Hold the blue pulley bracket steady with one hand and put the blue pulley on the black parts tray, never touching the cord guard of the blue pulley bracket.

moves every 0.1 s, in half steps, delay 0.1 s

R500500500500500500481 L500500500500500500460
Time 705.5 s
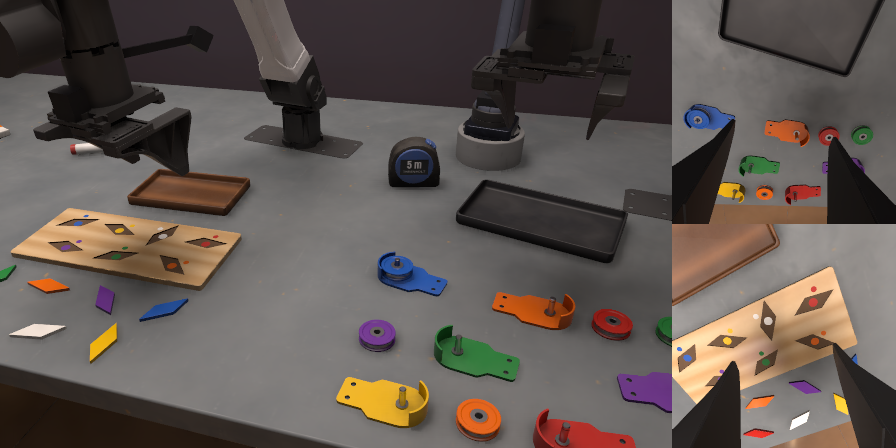C530 R447572404502600501589499455075 L553558392500600501589501454075

R514502495498492500500 L494508496502500504460
R533504487492478499500 L483518489507500512460
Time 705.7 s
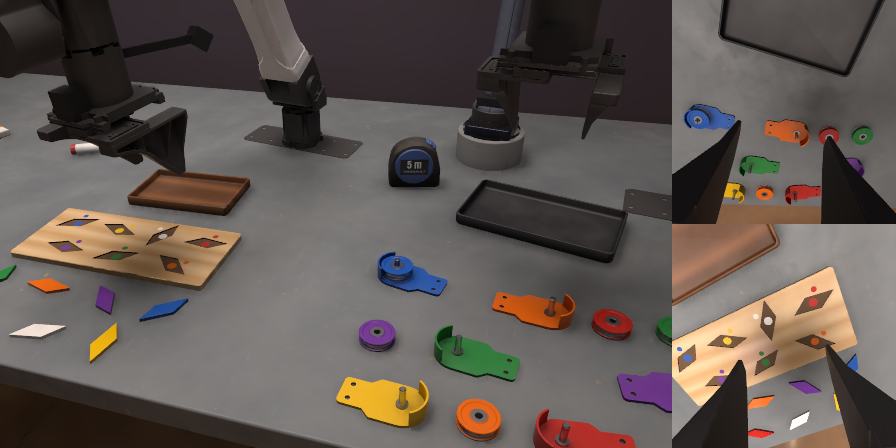C530 R448572404502600501590499456056 L553558391499600501589501454055

R561504479486462497500 L473534482512502521460
R584500469480446496500 L462546475516502529474
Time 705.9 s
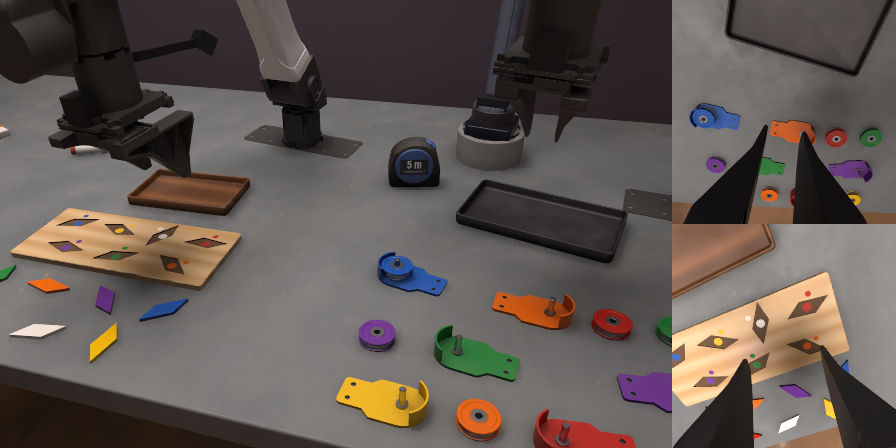C530 R451573403503600499593497464056 L551560390495600504588506454015

R598498464475438494500 L458552473519504535500
R602500466473434494500 L454550471519504537500
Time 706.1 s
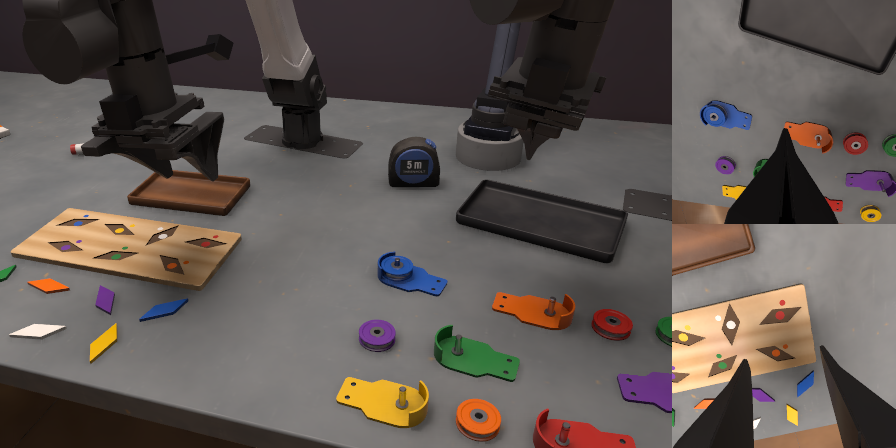C530 R460574399505600494598494483056 L547565388485598509587518454000

R600502472475434494500 L454552471519504535500
R602504474475434494500 L450554472521502535500
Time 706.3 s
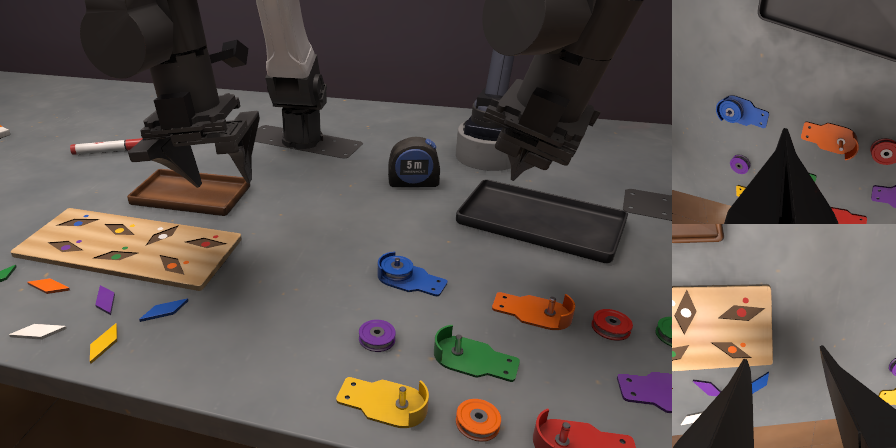C530 R472574396511599487599491511056 L542571384470594516582534454000

R602508472475434492500 L450560474523502534500
R602512472475434492500 L452562474521504535500
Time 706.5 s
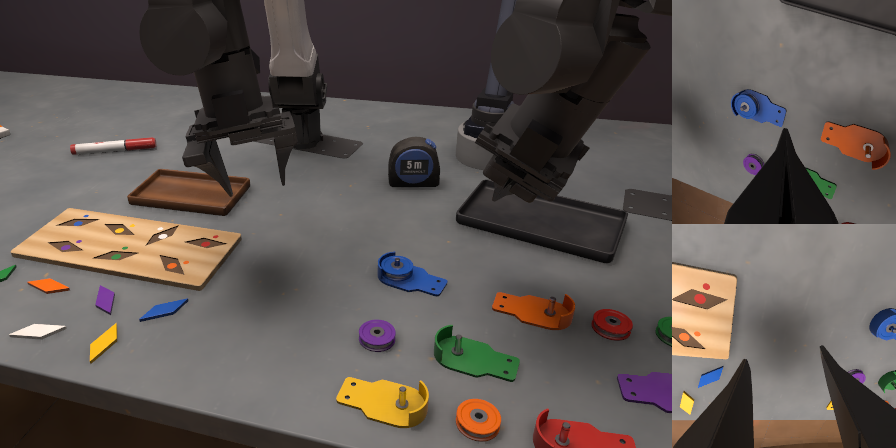C530 R479575394515598483596490527056 L538574382462590521579544456000

R602518470473434492500 L456558475518504531500
R602524468473434492500 L462548477518504527500
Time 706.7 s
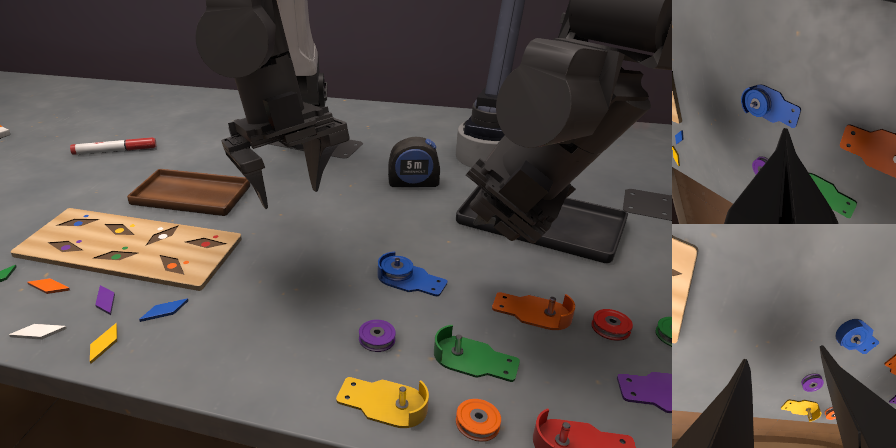C530 R489577391521596480587491548056 L533580380452583527572555458000

R596522469475438494500 L472538480516502523500
R586518471479444494500 L481532483511502517500
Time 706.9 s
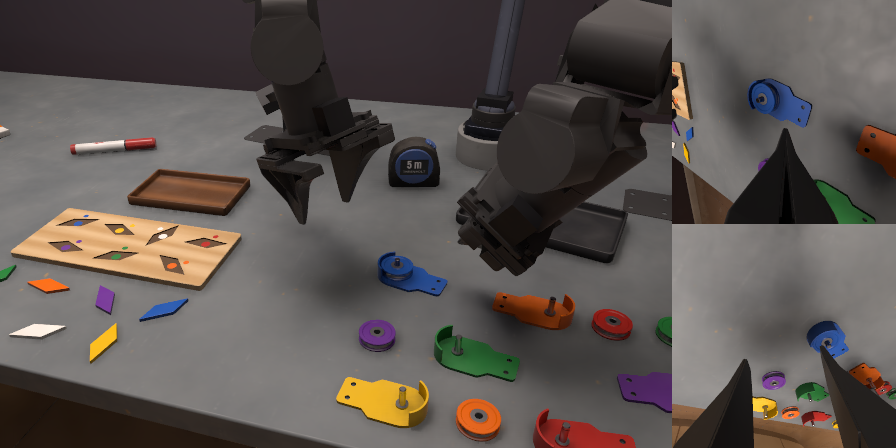C530 R498580388528593477575494566056 L529583377445577532566564461000

R571520480486454495500 L489524491507502510500
R553526490492466497500
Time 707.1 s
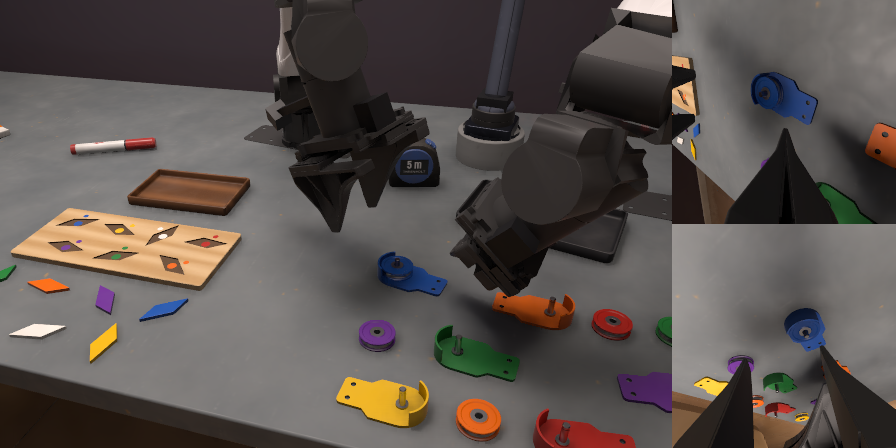C530 R508580384534591475559499581056 L527585376441573534563568462000

R536524495498478498500 L500512498504500502500
L502510498
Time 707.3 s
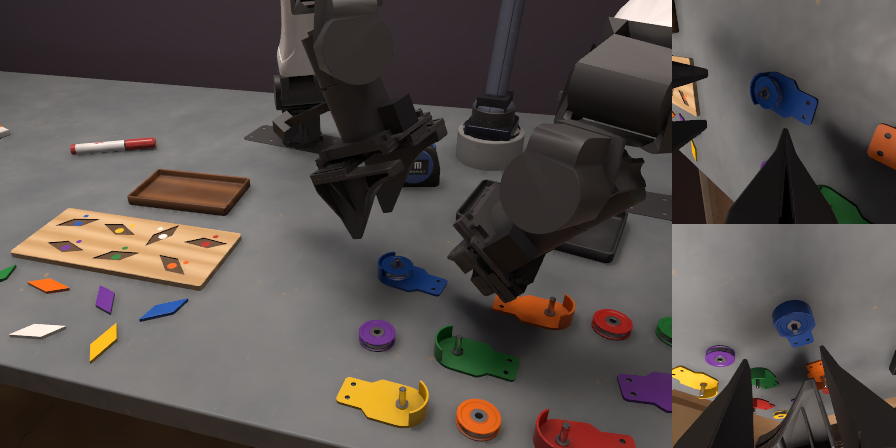C530 R510581384536590476554501584056 L527585376441573535562569463000

hold
R506508500500498498500
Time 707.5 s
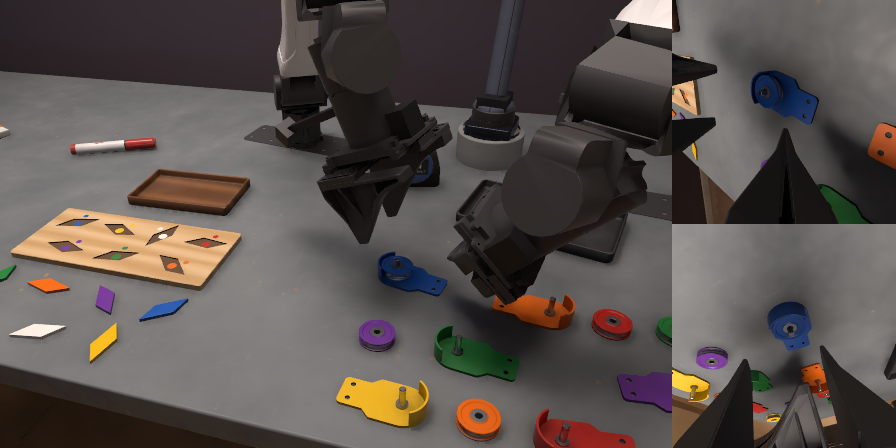C530 R511582384537590477552500585056 L527585375440572535562569463000

hold
hold
R510514501500496500500 L497520508
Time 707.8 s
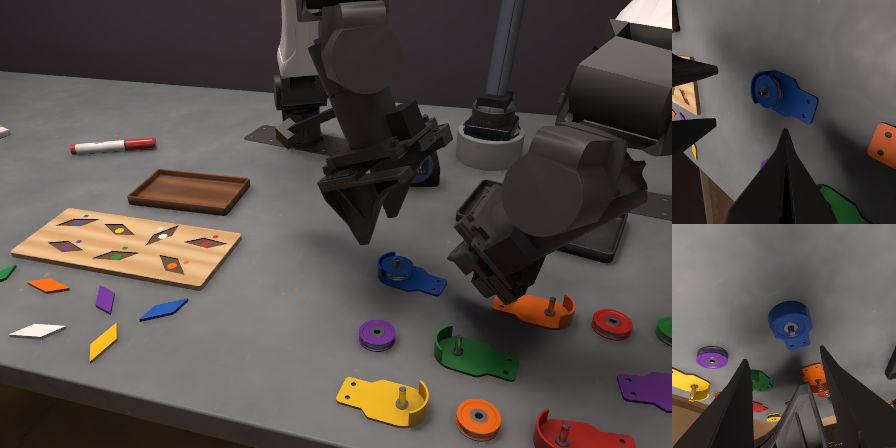C530 R511582383537590477552501585056 L527585375440572535562569463000

R516522499498494500500 L486536521506502500500
R520526496498492500500 L482546527508502499500
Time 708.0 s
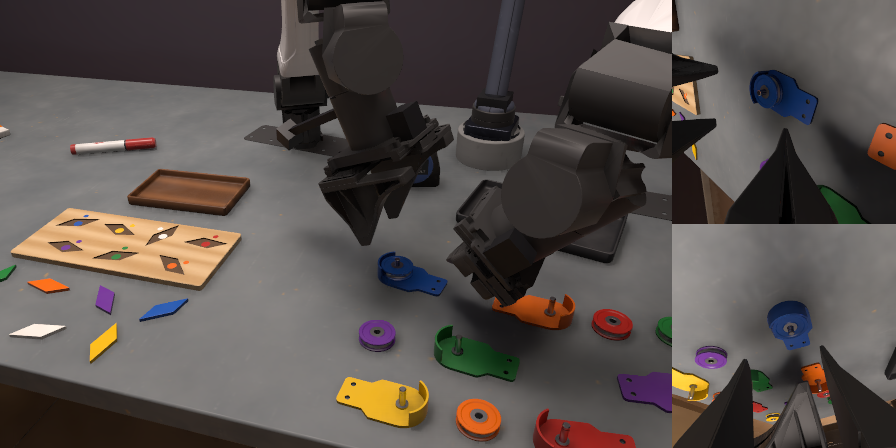C530 R512583383537590477551501586056 L526587376440572535562569463000

R522526496496490502500 L482548529
R522528496496490502500 L490542523
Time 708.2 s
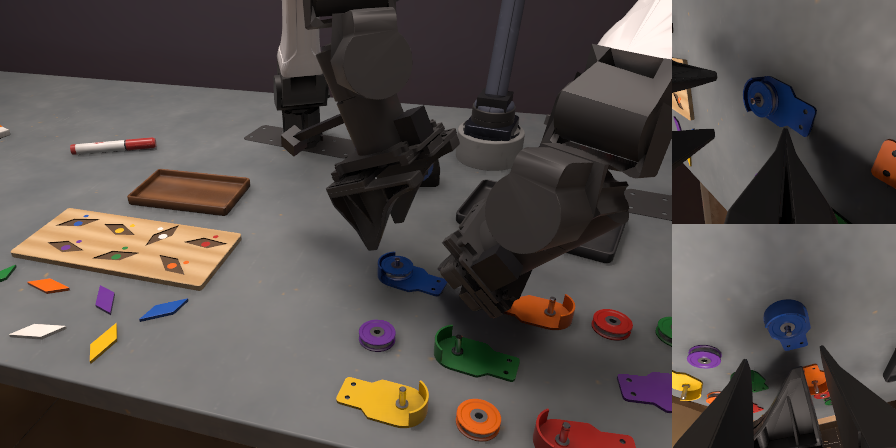C530 R514584383538590476549503587056 L524591378440572536562570464000

R522530496498492502500 L497538516
R518530497498494502500 L501532510
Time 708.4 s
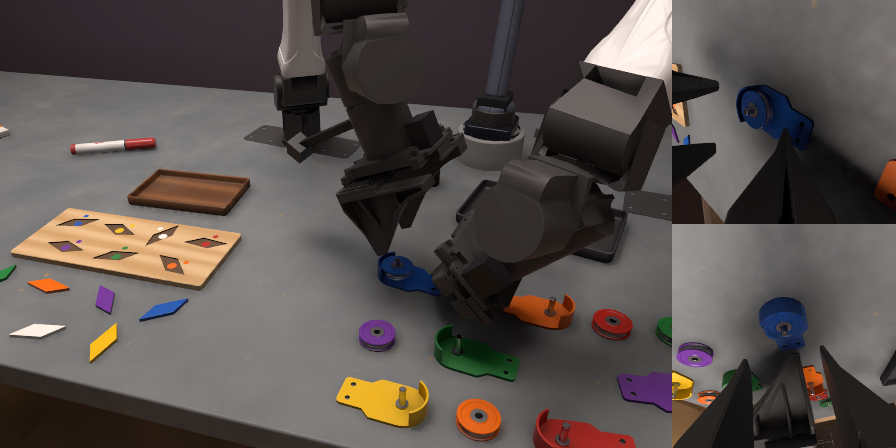C530 R516586382538589476547504588056 L523594380440571537561570464000

R512530497 L503526508
R504528500500496502500 L507528508504500496500
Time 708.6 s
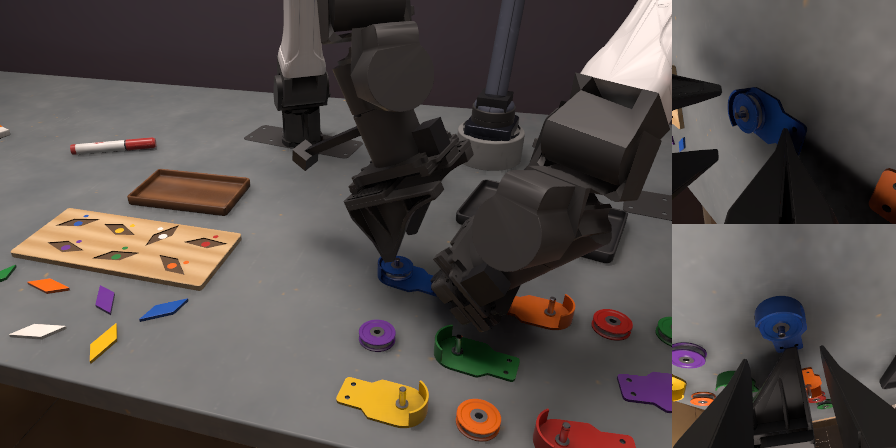C530 R518588382538589475545505589056 L523596380440571537561570464000

R500524500 L515536511503500490500
L517538513503500488500
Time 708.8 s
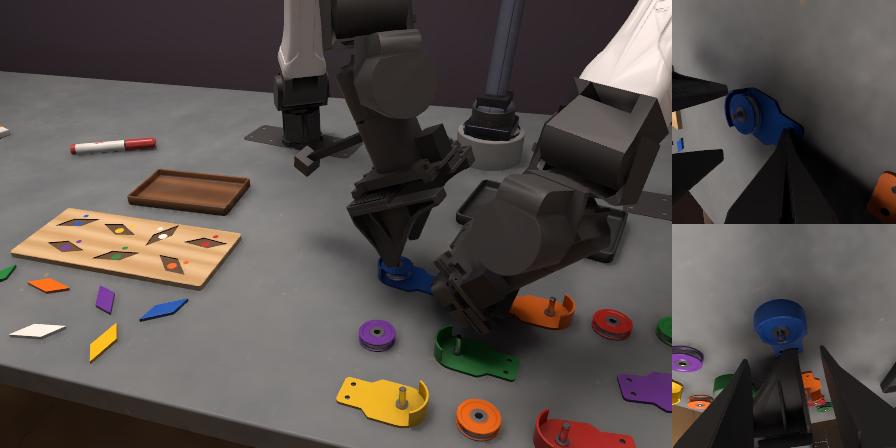C530 R518589382539589475545505589056 L524597380440571537561570464000

hold
L517538511
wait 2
R500520500502500502500
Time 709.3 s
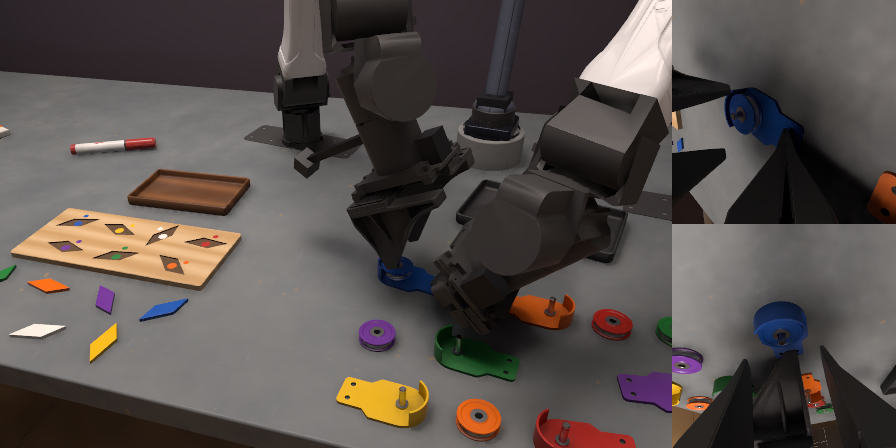C530 R518589382539589475545505589056 L524597380440571537561570464000

R500528500
R498534500504502500500
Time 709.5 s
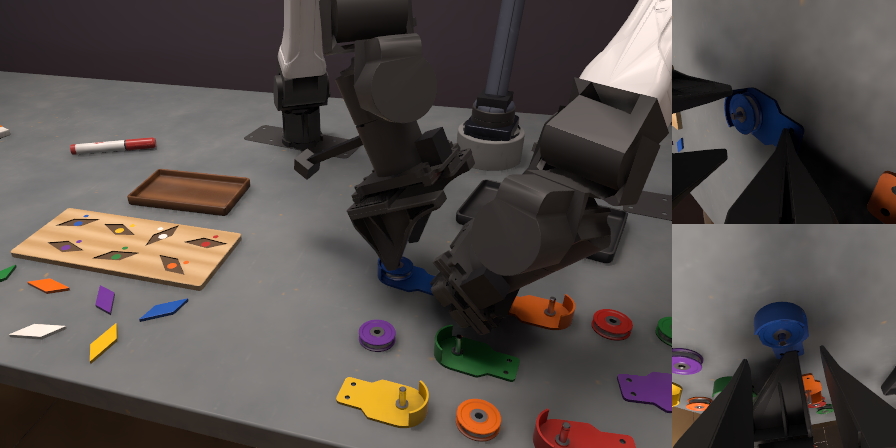C530 R518590381539589475545505589056 L524597380440571537561570464000

R496536502
R500534504
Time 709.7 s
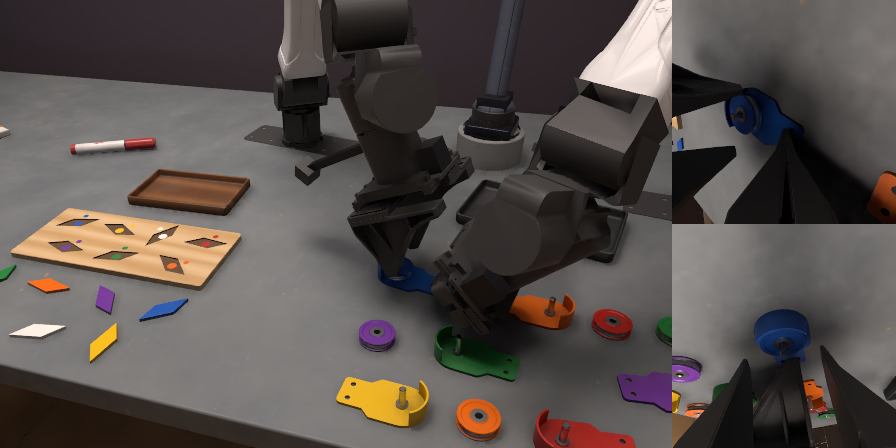C530 R518592381539589476545505589056 L524597380440571537561570464000

R498526504
R496520500502502500500
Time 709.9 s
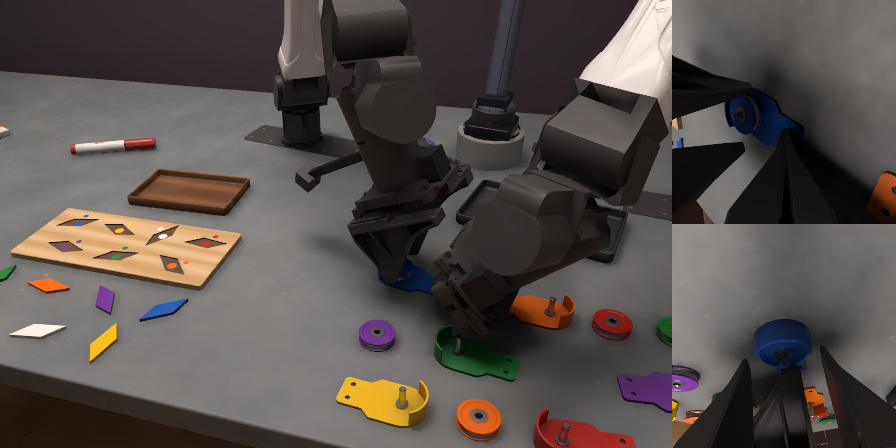C530 R518594381539589476545505589056 L524597380440571537561570464000

hold
hold
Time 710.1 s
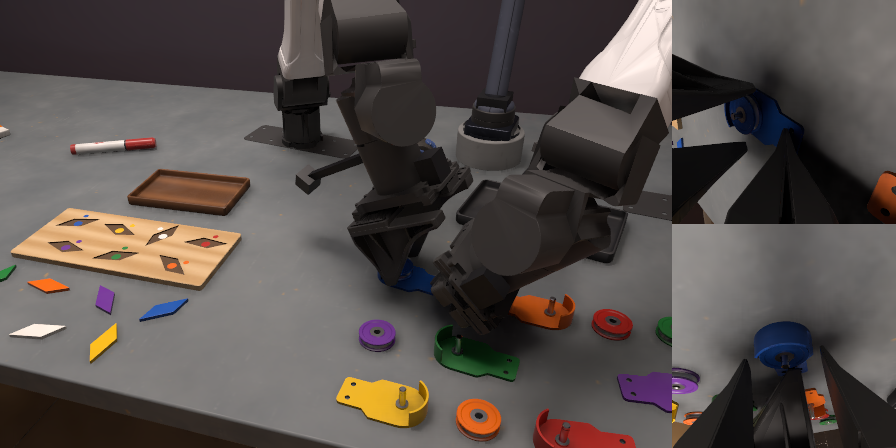C530 R518595381539589475545505589056 L524597380440571537561570464000

R498512504502502500475
R500506502
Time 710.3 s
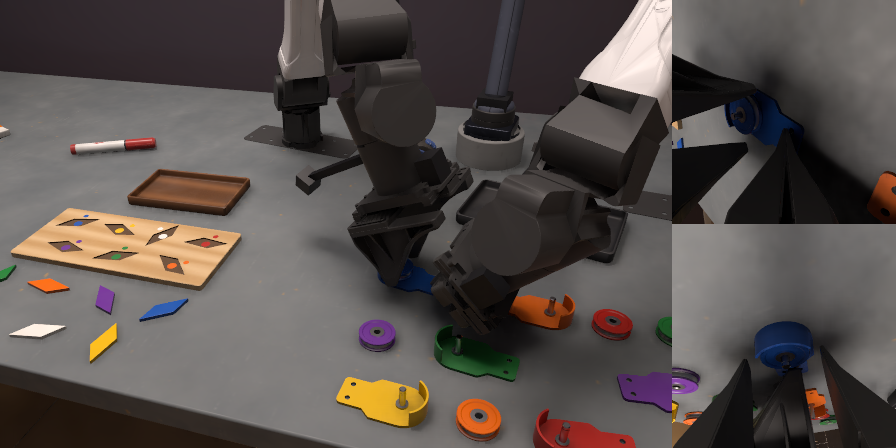C530 R518594381539589475545505589056 L524597380440571537561570464000

R500500498500500500500
hold
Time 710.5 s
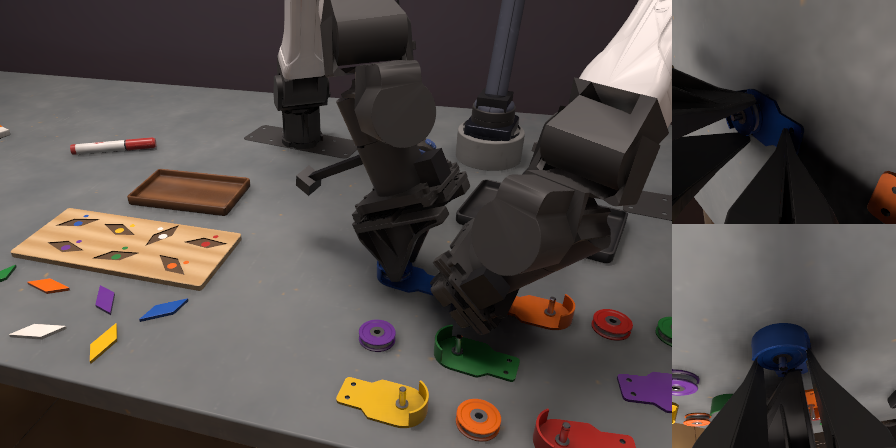C530 R518595381539589475546505589035 L523597380440571537561570464000

R500498496
R500498498498500500494
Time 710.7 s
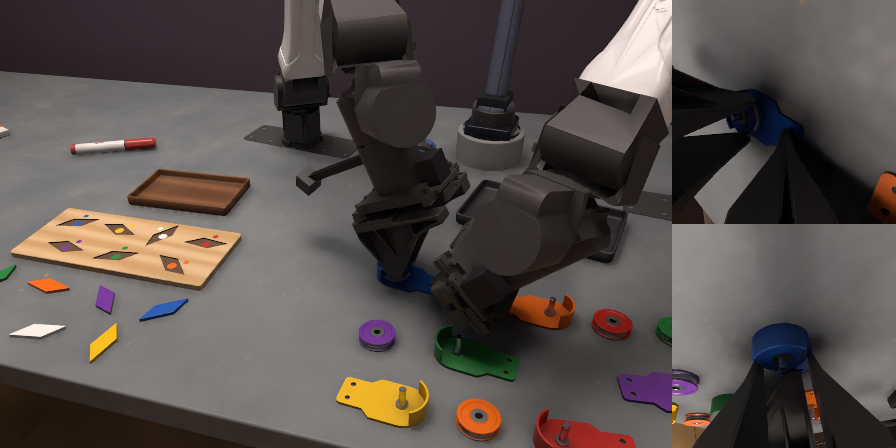C530 R518595381539589475545505589035 L523597380440571537561570464000

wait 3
R502484496
R504468494496500498500
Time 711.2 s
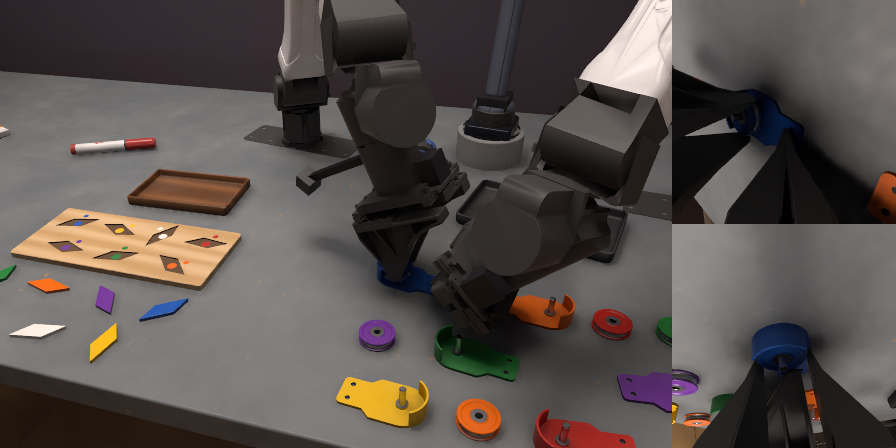C530 R518595381539589475546505589035 L523597380440571537561570464000

R502456494
R502448496
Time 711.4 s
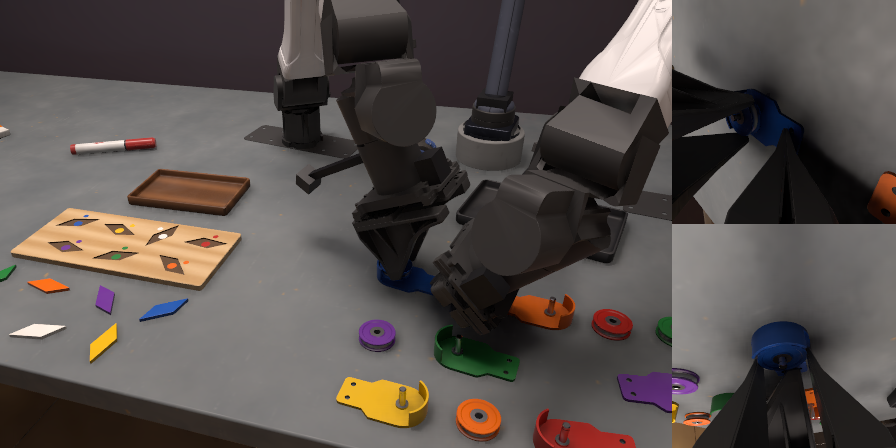C530 R518594381539589476546505589035 L523597380440571537561570464000

R502438498
R504434500
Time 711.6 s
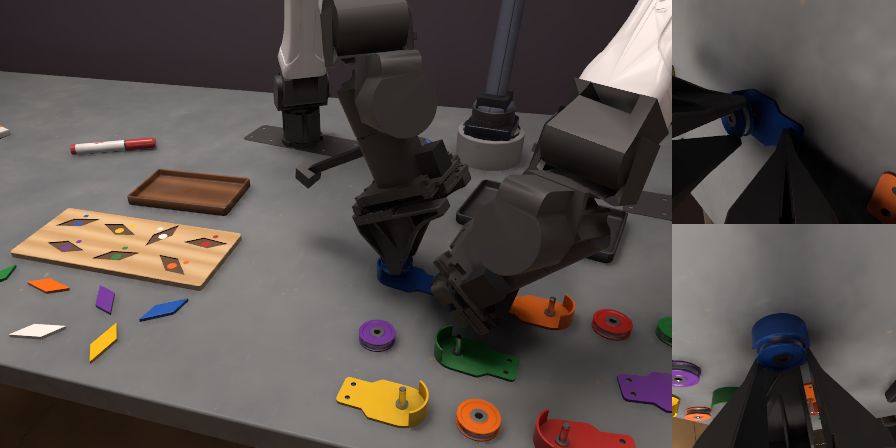C530 R518591381539589476546505589035 L523597380440571537561570464000

R502448500
hold
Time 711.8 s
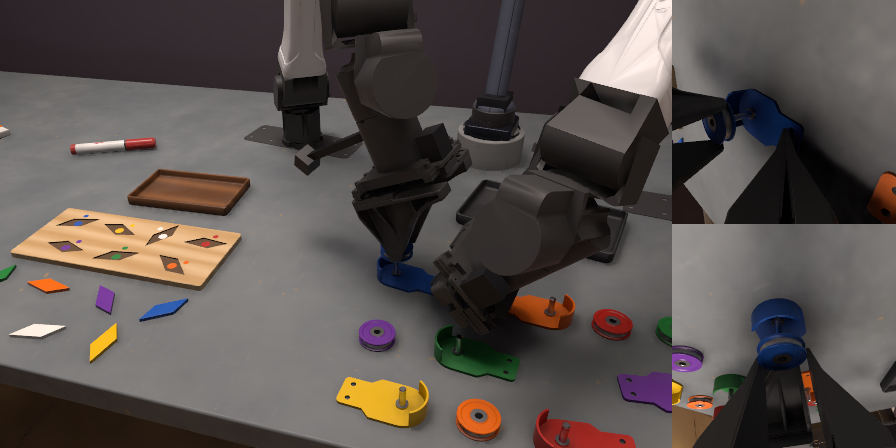C530 R518587382539589475545505589035 L523597380440571537561570464000

hold
R504478496
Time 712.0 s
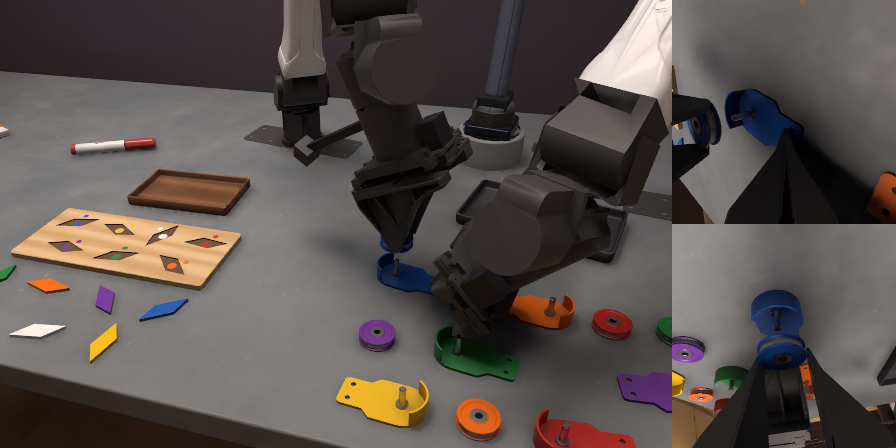C530 R518585382539589476545505589035 L523597380440571537561570464000

R506480500
R519482519498492498500
R535486543498482498500
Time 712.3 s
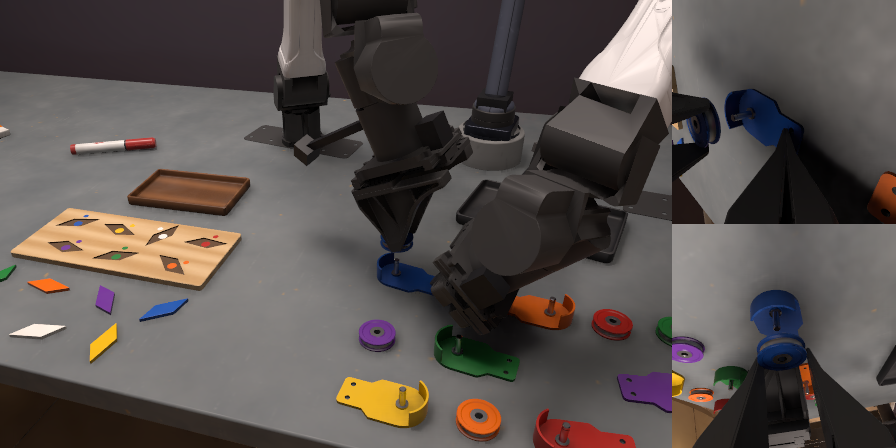C530 R519585383539589476544505590035 L523597380440571537561570464000

R550484572500472498500
R557480590500466498500
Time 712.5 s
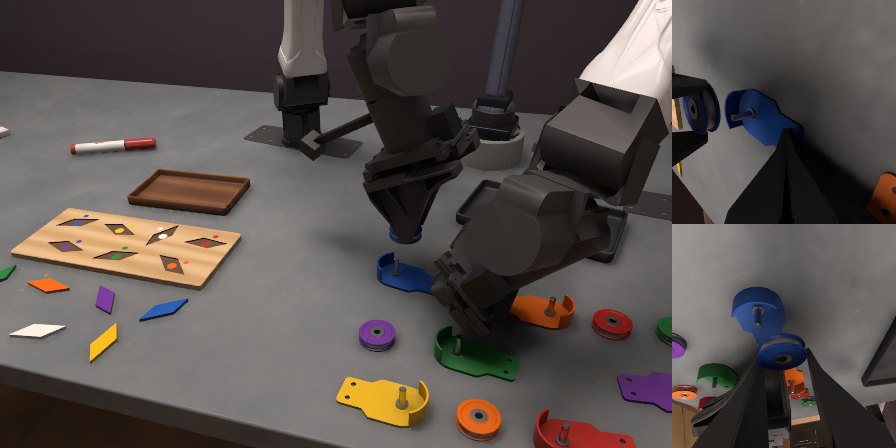C530 R524584389541589479536505593035 L523597380440571537561570464000

R563478591498464498500
R565482589500462498500
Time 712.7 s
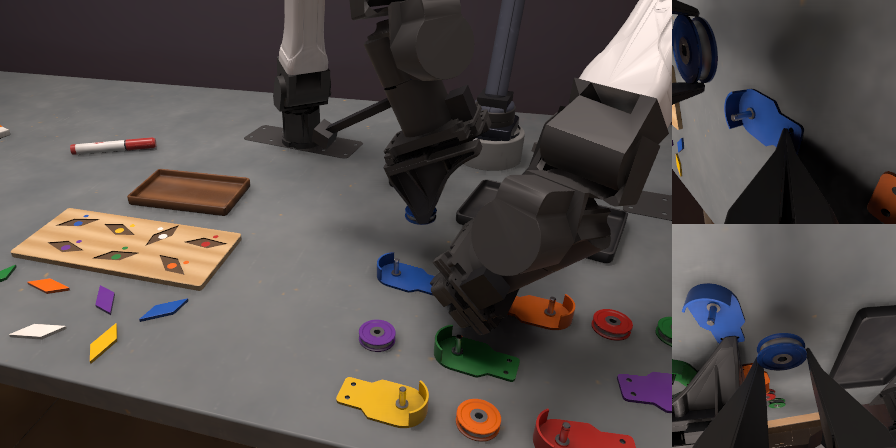C530 R530582397543589484525505597035 L523597380440571537561570464000

R575498582502462500500
R586512574504462502500
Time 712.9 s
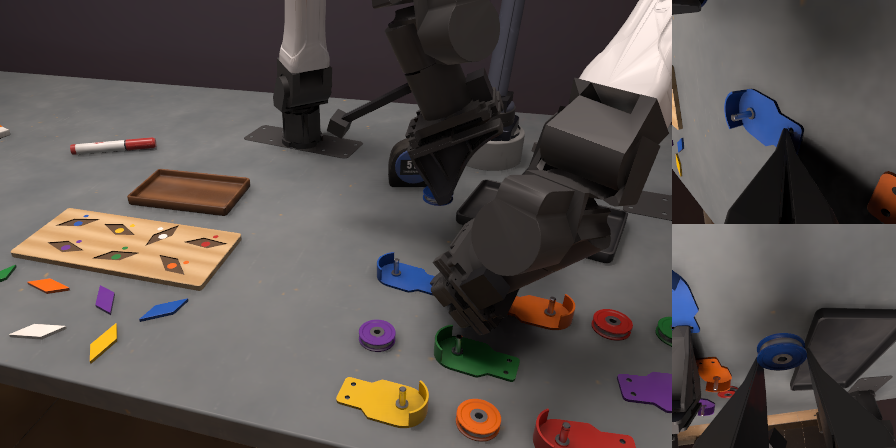C530 R537582405545589490513505599035 L523597380440571537561570464000

R599514561502462500500
R604518544498462498500
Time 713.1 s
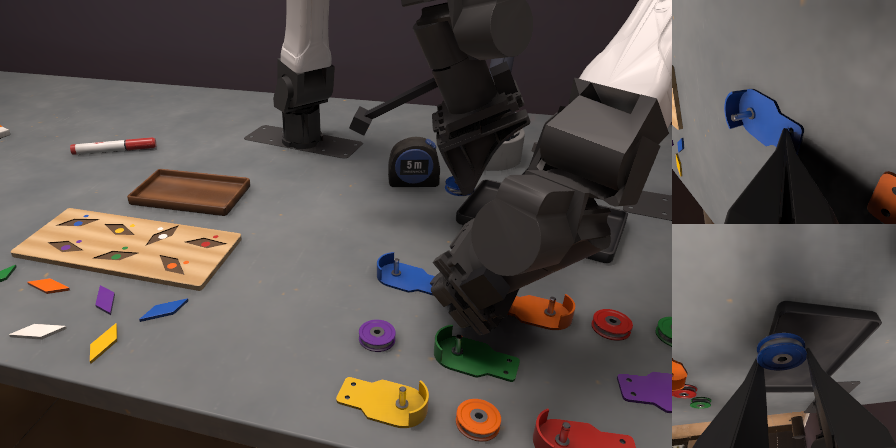C530 R544583410545589495504504600035 L523597380440571537561570464000

R592528525496464498500
R571534515498466498500
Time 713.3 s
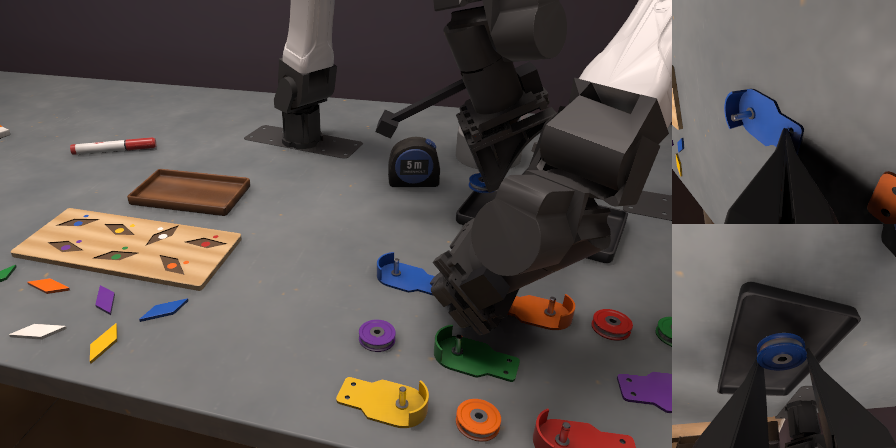C530 R552585414545589500492504600035 L523597380440571537561570464000

R549536508498472498500
R532534502500480496500
